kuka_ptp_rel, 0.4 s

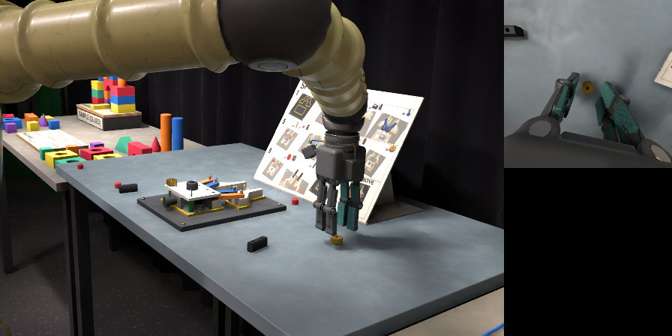R joints 117 69 49 108 -85 -72 -47, 671 -464 47, 0 0 -100, 99 -14 0, 40. Torso joints 617. Base. Camera -122 -1125 408, 63 73 -25, 76 -65 2

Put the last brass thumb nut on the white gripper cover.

PTP_REL {A1 -1.16, A2 -0.09, A3 0.19, A4 -0.51, A5 -0.15, A6 0.65, A7 -0.33}
